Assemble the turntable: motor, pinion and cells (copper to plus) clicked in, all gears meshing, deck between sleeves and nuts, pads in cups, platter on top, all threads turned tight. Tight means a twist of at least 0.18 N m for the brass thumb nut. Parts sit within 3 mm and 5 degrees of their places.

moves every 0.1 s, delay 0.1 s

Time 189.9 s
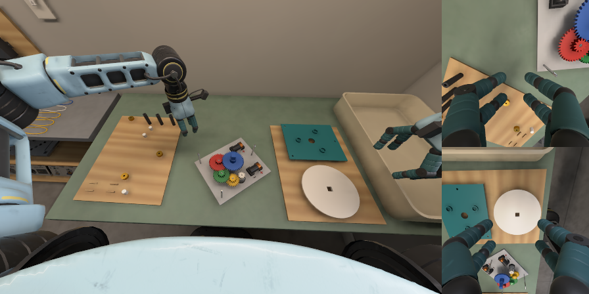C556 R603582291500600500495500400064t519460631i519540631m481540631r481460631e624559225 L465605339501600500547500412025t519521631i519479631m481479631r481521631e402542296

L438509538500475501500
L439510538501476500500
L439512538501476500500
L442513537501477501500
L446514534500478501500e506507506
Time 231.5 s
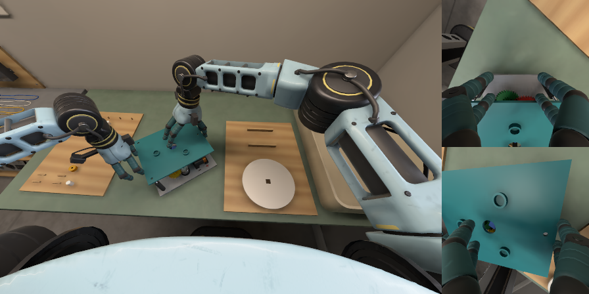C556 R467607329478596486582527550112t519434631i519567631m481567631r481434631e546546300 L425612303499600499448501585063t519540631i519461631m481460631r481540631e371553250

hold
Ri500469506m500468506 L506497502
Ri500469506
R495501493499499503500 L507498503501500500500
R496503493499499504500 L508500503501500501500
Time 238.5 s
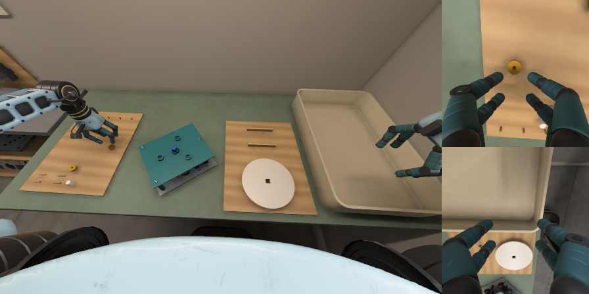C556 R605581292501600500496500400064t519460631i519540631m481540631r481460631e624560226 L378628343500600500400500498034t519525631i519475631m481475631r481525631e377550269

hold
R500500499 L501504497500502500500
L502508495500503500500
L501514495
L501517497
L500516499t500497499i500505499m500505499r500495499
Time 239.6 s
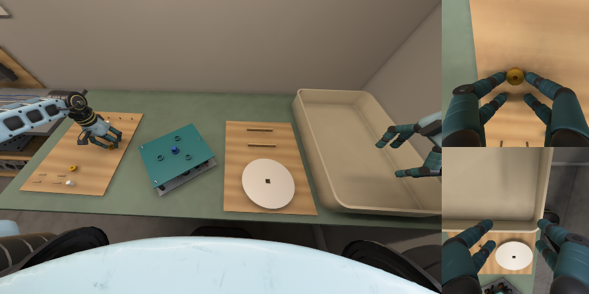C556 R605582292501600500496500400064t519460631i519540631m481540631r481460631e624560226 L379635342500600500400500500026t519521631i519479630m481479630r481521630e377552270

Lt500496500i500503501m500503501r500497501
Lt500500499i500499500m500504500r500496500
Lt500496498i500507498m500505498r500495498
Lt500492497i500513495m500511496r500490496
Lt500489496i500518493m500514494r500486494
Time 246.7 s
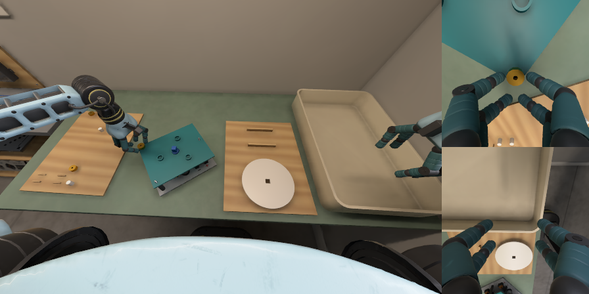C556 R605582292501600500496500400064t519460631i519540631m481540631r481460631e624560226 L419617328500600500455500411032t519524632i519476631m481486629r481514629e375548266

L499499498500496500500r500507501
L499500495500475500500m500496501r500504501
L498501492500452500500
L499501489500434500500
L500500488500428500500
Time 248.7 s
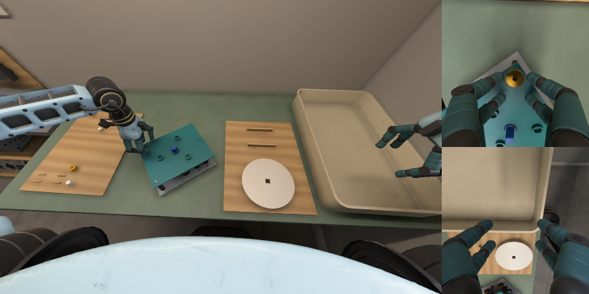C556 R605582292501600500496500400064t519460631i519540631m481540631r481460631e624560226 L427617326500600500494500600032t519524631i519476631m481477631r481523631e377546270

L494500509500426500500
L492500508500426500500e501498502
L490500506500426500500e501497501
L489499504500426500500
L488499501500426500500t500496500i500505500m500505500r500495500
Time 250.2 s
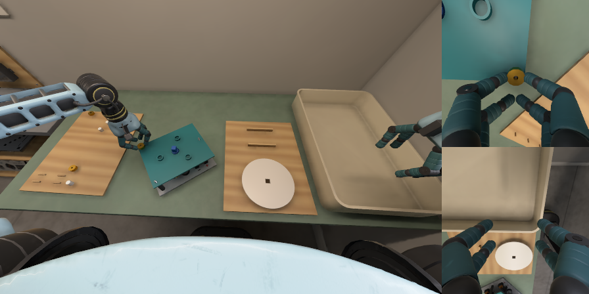C556 R605582292501600500496500400064t519460631i519540631m481540631r481460631e624560226 L420617330500600500415500447019t519518630i519483631m481493627r481507627e376547268

L510499501500566500500
L511499499500572500500
L511499496501574500500
L510499494501574500500e501499502
L509499492500574500500e501499502
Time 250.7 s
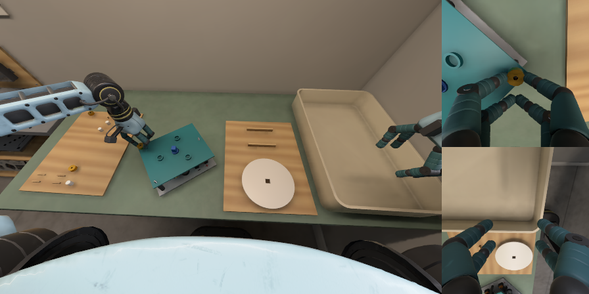C556 R605582292501600500496500400064t519460631i519540631m481540631r481460631e624560226 L425617330500600500408500540019t519518630i519483631m481494628r481507627e378546271

L507500490500574500500e501498501
L504500489500574500500
L502499488500575500500
L499499488500574500500
L497500488500574500500
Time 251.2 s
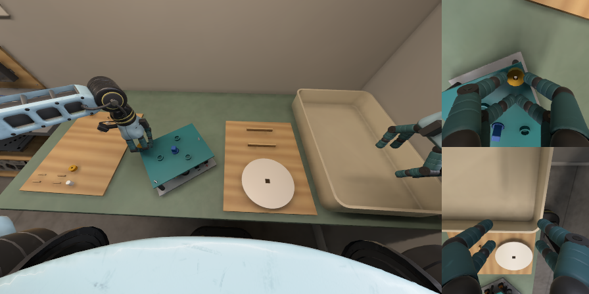C556 R605582292501600500496500400064t519460631i519540631m481540631r481460631e624560226 L427617326500600500495500600019t519518630i519483631m481494628r481507627e377546271

L494500489500574499500e495503490
L492500490500574499500e494501488
L490499492500575500500
L489500494501574500500
L488500497501574500500
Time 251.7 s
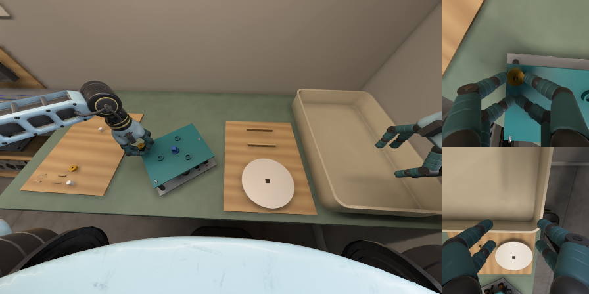C556 R605582292501600500496500400064t519460631i519540631m481540631r481460631e624560226 L425617322500600500587500549019t519518630i519483631m481494628r481507627e375548266

L487499499500574500500
L487499502500575500500
L488500504500574500500e499499496
L490500506500574499500
L492499508500574500500
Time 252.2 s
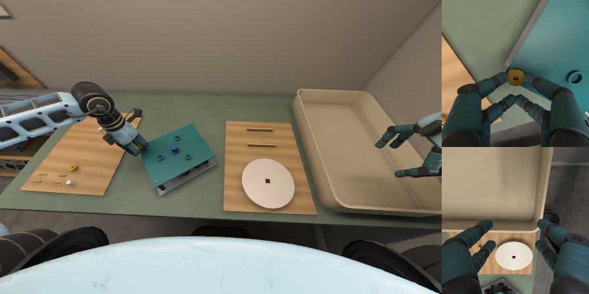C556 R605582292501600500496500400064t519460631i519540631m481540631r481460631e624560226 L420617322500600500583500444019t519518630i519483631m481494628r481507627e374549263

L494499510500574500500
L496500511501574500500
L499500511500574499500e504496509
L501499510500570500500t500494499i500511496m500503499r500497499e504494509
L502499507500550500500t500498500i500504499m500501500r500499500
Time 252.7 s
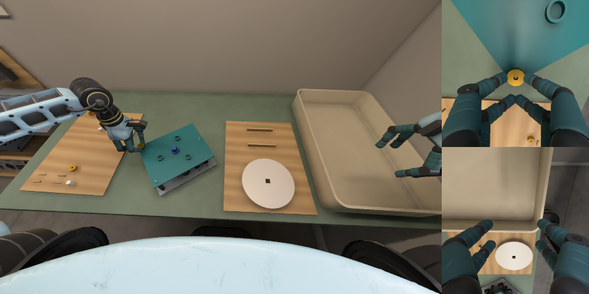C556 R605582292501600500496500400064t519460631i519540631m481540631r481460631e624560226 L418617327500600500487500401019t519518630i519483631m481494628r481507627e375549264

L501499503t500501500i500499500m500499500r500501500
L500499500500509500500t500503499i500496500m500497500r500503500
Lt500505500i500495500m500495500r500505500
Lt500504500
Lt500501501i500497500m500490502r500509502
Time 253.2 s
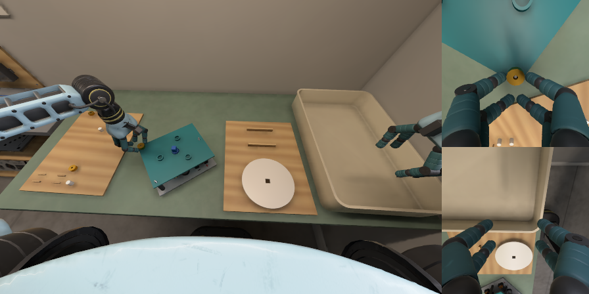C556 R605582292501600500496500400064t519460631i519540631m481540631r481460631e624560226 L418617328500600500455500411028t519523630i519479631m481490628r481511628e375547266

L500500499m500489502r500509502
L500500498500496500500m500490502r500509502
L499500495500475500500r500506502
L498500491500452500500t500501500m500496501r500504502
L499500489500435500500r500503501
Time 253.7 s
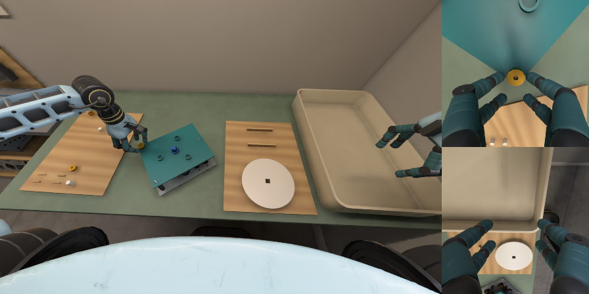C556 R605582292501600500496500400064t519460631i519540631m481540631r481460631e624560226 L418617327500600500470500405030t519523631i519477631m481479630r481521630e375548266

L500500488500428500500
L503499488500426500500e498501494
L506500489500426500500e498499495
L508499491500426500500e500497499
L510500493500426500500
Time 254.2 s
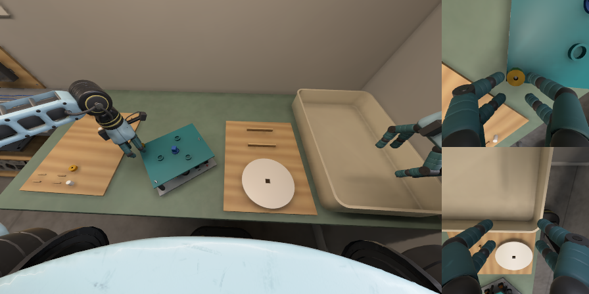C556 R605582292501600500496500400064t519460631i519540631m481540631r481460631e624560226 L419617323500600500569500427031t519524631i519477631m481477631r481523631e374549263

L511499495500426500500
L511500497500426500500
L511499500500426500500
L511500502500426500500
L510499505500426500500e505494511
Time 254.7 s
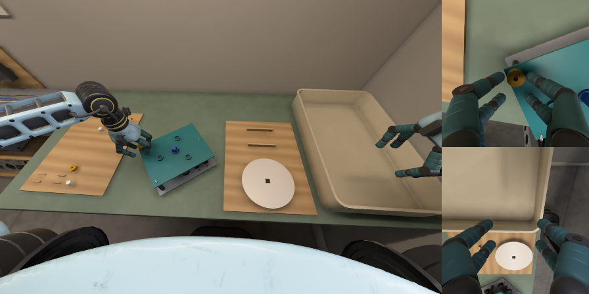C556 R605582292501600500496500400064t519460631i519540631m481540631r481460631e624560226 L424617322500600500596500529031t519524631i519477631m481477631r481523631e374549264

L508500506500425500500e506493512
L506500508500425500500
L504500510500426500500
L502500511500426500500
L499499511500426500500
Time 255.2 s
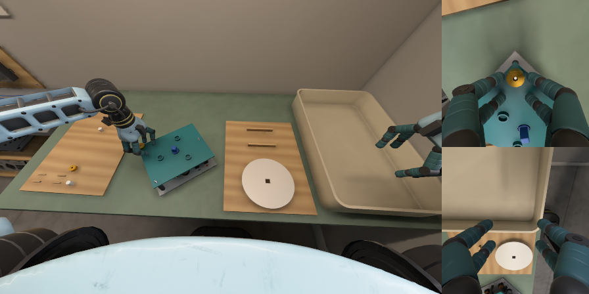C556 R605582292501600500496500400064t519460631i519540631m481540631r481460631e624560226 L427617325500600500516500599031t519524631i519477631m481477631r481523631e377547269

L497499510500426500500e505496508
L494499509500426500500
L492499508500426500500
L490500506500426500500
L489500504500426500500
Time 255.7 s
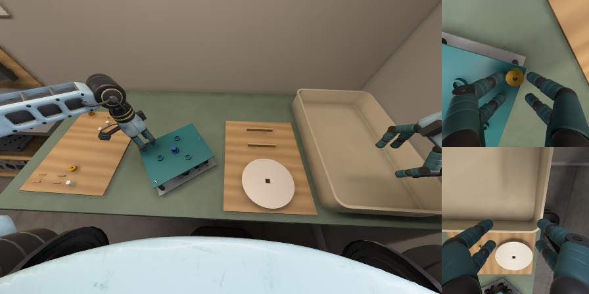C556 R605582292501600500496500400064t519460631i519540631m481540631r481460631e624560226 L425617330500600500419500559031t519524631i519477631m481477631r481523631e378546271

L488500501500426500500t500495500i500506500m500504500r500495500e498499496
L488500498500426500500
L489499497500430500500t500495500i500506500m500504500r500495500
L492499497500451500500t500495500i500501500m500504500r500495500
L496499498500474500500t500499500i500503499m500501500r500499500
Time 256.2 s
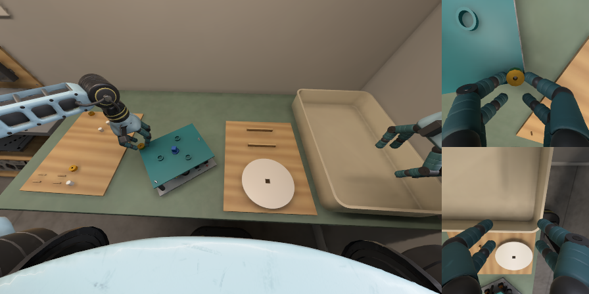C556 R605582292501600500496500400064t519460631i519540631m481540631r481460631e624560226 L421617330500600500410500457022t519519631i519481632m481481631r481519631e377547269

Lt500495498i500509497m500505498r500494498
L500500499t500492497i500515495m500510497r500490496
Lt500490496i500517494m500512496r500487495
L500499499500504500500r500491496
L503499500500525500500t500489497i500517494m500506498r500494498
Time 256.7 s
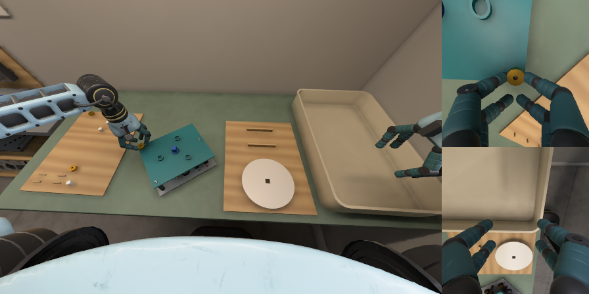C556 R605582292501600500496500400064t519460631i519540631m481540631r481460631e624560226 L420617330500600500417500445019t519518631i519482631m481491628r481507627e376547268

L507499502500548500500
L510499501500565500500t500490497e505497509
L512500499500572500500e504495507
L512500496501574500500t500491497i500515495m500501500r500499500e504496506
L511499494500574500500t500492497i500514495r500501500
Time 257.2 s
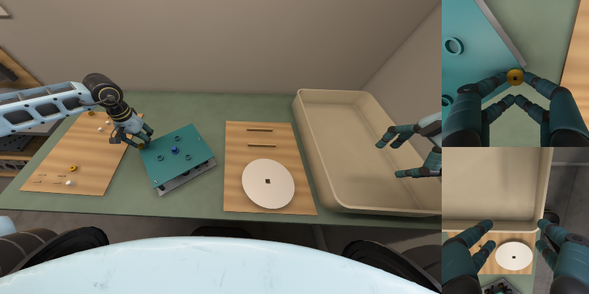C556 R605582292501600500496500400064t519460631i519540631m481540631r481460631e624560226 L424617330500600500402500519019t519517631i519482631m481493627r481506627e378546271

L509499492500574500500t500493497i500513495m500499500
L507500490500574500500i500512496
L505500488500574500500i500513495
L502500487500574500500t500491497i500516494m500503499r500497499e498500496
L499499487500574500500t500490497i500517494e497500494
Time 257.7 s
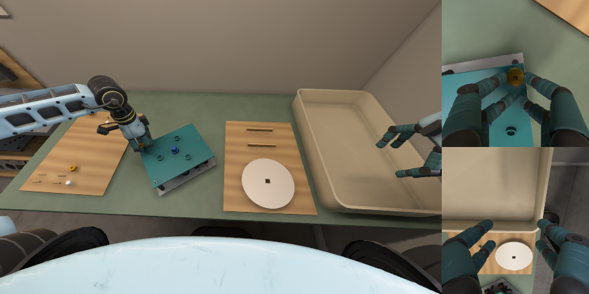C556 R605582292501600500496500400064t519460631i519540631m481540631r481460631e624560226 L427617327500600500473500596019t519518631i519482631m481492628r481507627e378546271

L497499488500574499500m500504499r500497499e495502491
L494500489500574499500e495504490
L492500490500574500500e494502488
L490500492501575500500
L489499494501574500500
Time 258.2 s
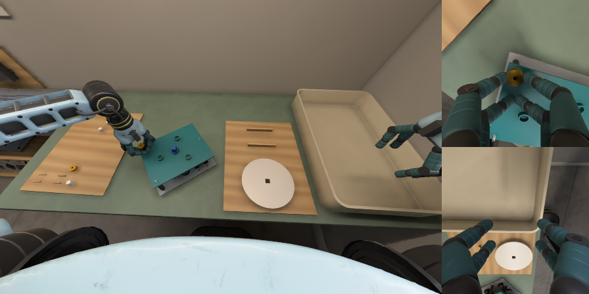C556 R605582292501600500496500400064t519460631i519540631m481540631r481460631e624560226 L426617322500600500574500567019t519517631i519482631m481493628r481506627e376547267

L487499496500574500500
L487500499500574500500t500491497i500515494m500501499r500498499
L488500502500574500500
L488500504500574500500i500514495r500499500e499499497
L490500506500574500500e500497500
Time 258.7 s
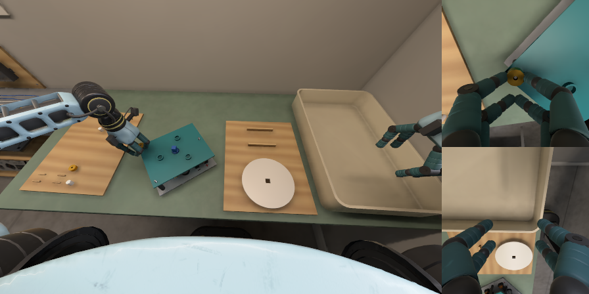C556 R605581292501600500496500400064t519460631i519540631m481540631r481460631e624560226 L421617322500600500593500464019t519518631i519482631m481492628r481506627e374549263

L491499508500574500500i500515494m500502499r500498499e501496502
L494499510500574500500
L496500511500574500500
L499500511500575499500
L501500511500571499500t500492497i500512496
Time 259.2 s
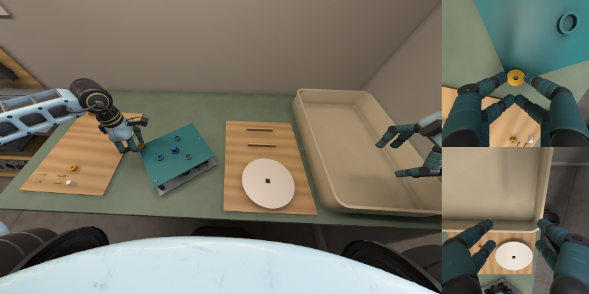C556 R605582292501600500496500400064t519460631i519540631m481540631r481460631e624560226 L418617326500600500509500400019t519518631i519483631m481493628r481506627e374548264

L502499507501550500500t500497499i500504499m500501500r500499500
L501499503501526500500t500501500i500499500m500499500r500501500
Lt500503500i500497500m500497500r500503500
Lt500505500i500495500m500495500r500505500
Lt500506500i500494499m500489502r500512502
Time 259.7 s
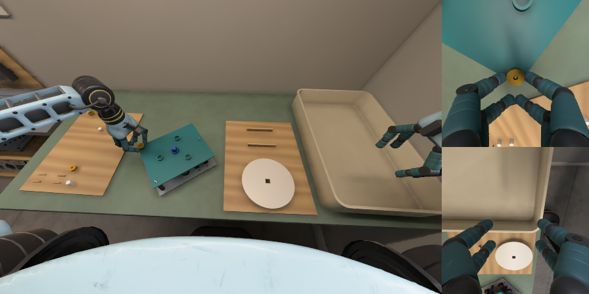C556 R605582292501600500496500400064t519460631i519540631m481540631r481460631e624560226 L418617328500600500455500411024t519520631i519480631m481491628r481508627e375548266

Lt499503500i500496500m500489503r500512503
Li500499500m500490503r500511503
L500499498500496500500t500499500
L499500495500475500500t500499500m500496501r500504501e499497497
L498500492500452500500
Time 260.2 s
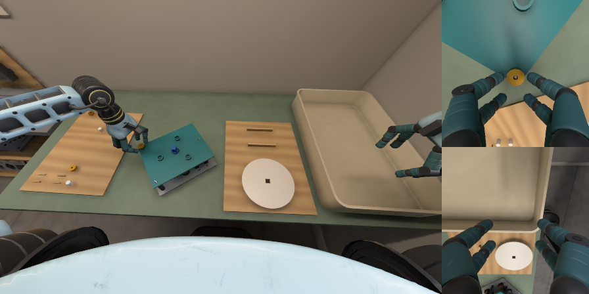C556 R605582292501600500496500400064t519460631i519540631m481540631r481460631e624560226 L418617328500600500458500409032t519524631i519476631m481478631r481521630e375548266

L499500489500435500500
L501500487500428500500
L503500487500426500500
L505500489500426500500
L508499491500426500500e500498499
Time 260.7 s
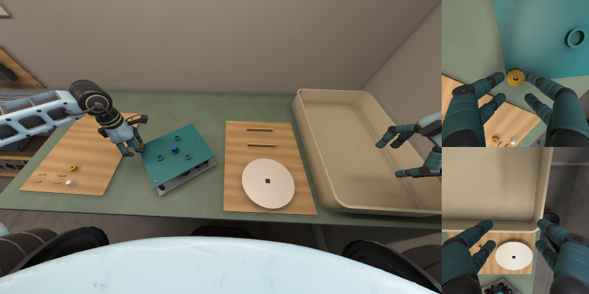C556 R605582292501600500496500400064t519460631i519540631m481540631r481460631e624560226 L419617324500600500551500414031t519524631i519477631m481477631r481523631e374549263

L510499493500426500500e500497501
L511499495500426500500e502496505
L511500497500426500500e503497507
L511500500500426500500e503496508
L511500502500426500500e504496510
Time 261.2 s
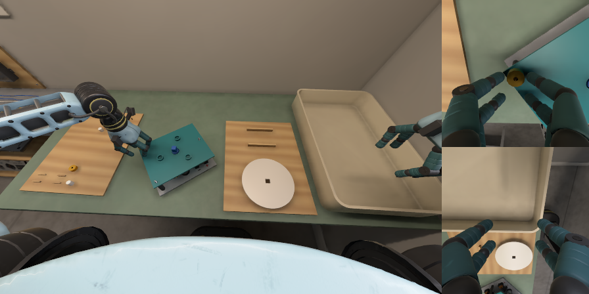C556 R605582292501600500496500400064t519460631i519540631m481540631r481460631e624560226 L423617321500600500600500507031t519524631i519477631m481477631r481523631e374548264

L510499505500426500500e504496510
L509500507500425499500e505496511
L506500508500425500500e506496512
L504500510500426500500e506497512
L502499510500426500500e506497511
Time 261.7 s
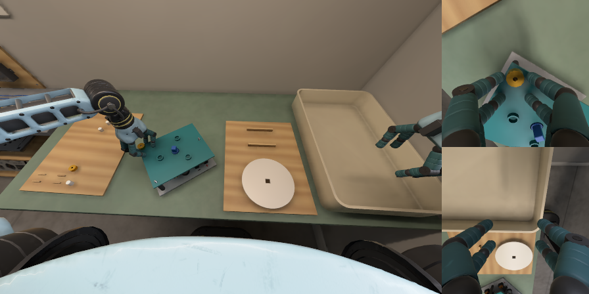C556 R605582292501600500496500400064t519460631i519540631m481540631r481460631e624560226 L427618324500600500538500593031t519524631i519477631m481477631r481523631e376547268

L499499511500426500500e505498509
L497499510500426500500e504499507
L494500509500426500500e503499505
L492500508500426500500e502499503
L490500506500426500500e501499501
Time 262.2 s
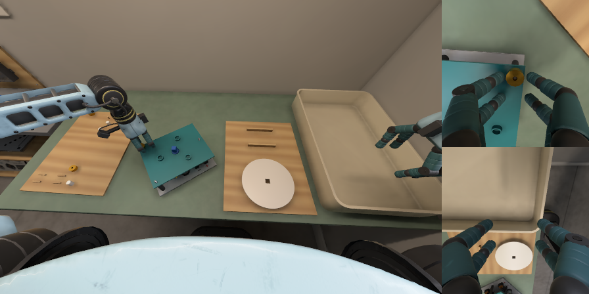C556 R605582292501600500496500400064t519460631i519540631m481540631r481460631e624560226 L426618329500600499434501575031t519524631i519477631m481477631r481523631e378546271

L489499504500426500500
L488499501500426501500t500495500i500505500m500505500r500496501
L488499498500426501500
L489500497500430501500t500495500i500506500m500505500r500495500
L492500497501450500500t500499500i500502500m500501500r500498500
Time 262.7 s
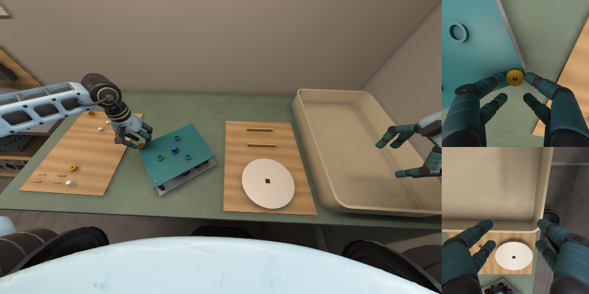C556 R605582292501600500496500400064t519460631i519540631m481540631r481460631e624560226 L421617330500600500403500475023t519519631i519480631m481481631r481520631e377546270

Lt500496499i500506498m500505498r500494498
Lt500492497i500512496m500511496r500489496
Lt500490497i500516494m500514495r500486495
Lt500491497m500510496r500490496
L501499499500504500500t500490497i500517494m500507498r500493498
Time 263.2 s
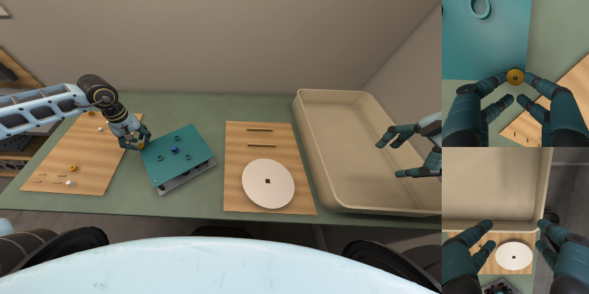C556 R605582292501600500496500400064t519460631i519540631m481540631r481460631e624560226 L420618330500600500417500445020t519518631i519481631m481492627r481508628e376547268

L504499500500524500500e503496505
L507499502500548500500i500516494e504495507
L510499501500565500500e506495510
L511499499500572500500
L511499496500574500500
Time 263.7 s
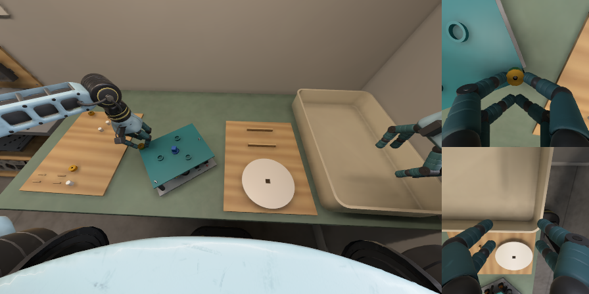C556 R605582292501600500496500400064t519460631i519540631m481540631r481460631e624560226 L423617330500600500400500497019t519517631i519482631m481493628r481506628e377546270

L510499494500574500500
L509499492500574500500
L507500490500574500500e501499501
L505499488500574500500e499498497
L502499487500575500500e497498494
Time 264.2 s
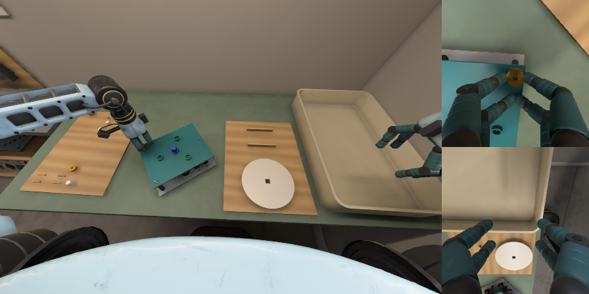C556 R605582292501600500496500400064t519460631i519540631m481540631r481460631e624560226 L427618328500600500452500588019t519517631i519482631m481493628r481506628e378546271

L499499487500574500500
L497500487500574500500
L495500488500574500500
L492500490500574500500
L490499492500574500500
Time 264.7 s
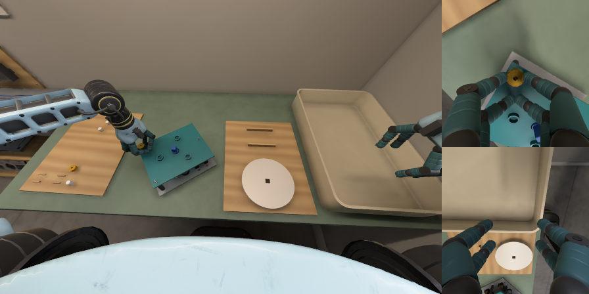C556 R605582292501600500496500400064t519460631i519540631m481540631r481460631e624560226 L427618323500600500558500582019t519517631i519482631m481493628r481506628e376547268

L489499493500574500500e496502490
L488499496500574500500e497500492
L487500499500574500500i500514495m500502499r500498499
L487499501500574500500
L488499504500574500500
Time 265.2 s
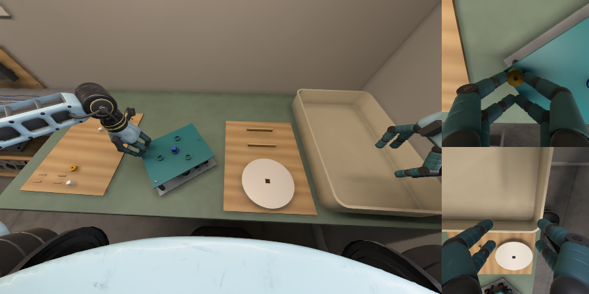C556 R605582292501600500496500400064t519460631i519540631m481540631r481460631e624560226 L422618321500600500599500485019t519517631i519482631m481493628r481507628e374549264

L489499506500574500500
L491500508500574500500
L493499510500575500500e503496506
L496499511501575500500e503496507
L499499511501574499500e505495510
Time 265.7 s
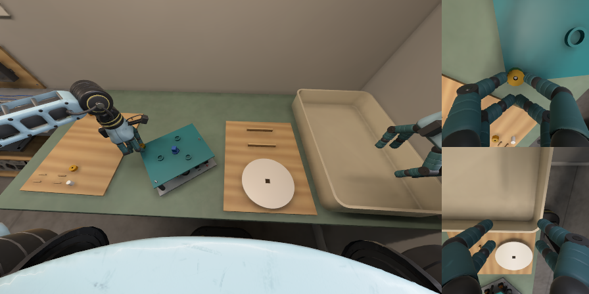C556 R605582292501600500496500400064t519460631i519540631m481540631r481460631e624560226 L418618325500600500531500405019t519518631i519482631m481493628r481507628e374549263

L501499511500570499500t500493498i500510497m500502499r500498499
L501499507500549500500t500498499i500504499m500501500r500499500
L501499503500526500500t500501500i500499500m500499500r500501500
Lt500503500i500497500m500497500r500503500
Lt500505500i500495500m500495500r500505500
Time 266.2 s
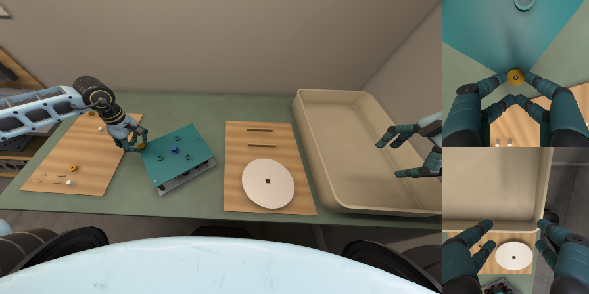C556 R605582292501600500496500400064t519460631i519540631m481540631r481460631e624560226 L418618328500600500456500410022t519519631i519481631m481492628r481508628e375548266

Lt500506500i500494500m500489502r500512502
Lt500503500i500497500m500488503r500512503
Lm500490503r500510503
L499500499500496500500t500499500m500493502r500506502
L499500495500476500500
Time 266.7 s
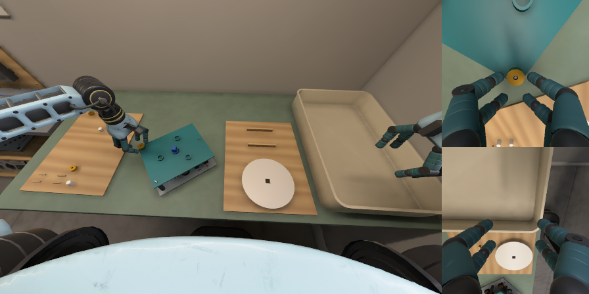C556 R605582292501600500496500400064t519460631i519540631m481540631r481460631e624560226 L419618328500600500456500410032t519524631i519476631m481480631r481520631e375548266

L498500491500452500500r500502500
L499499488500435500500r500502500
L500500487500428500500
L503500488500426500500e499500495
L506500490500426500500
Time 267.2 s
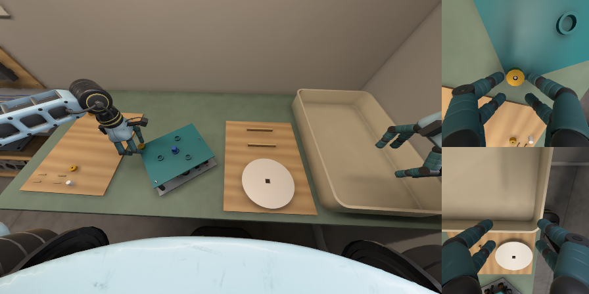C556 R605582292501600500496500400064t519460631i519540631m481540631r481460631e624560226 L418618324500600500531500405031t519524631i519476631m481477631r481523631e374549264

L508499491500426500500
L510499493500426500500
L510499495500426500500
L511499497500426500500e504496508
L511500500500426500500
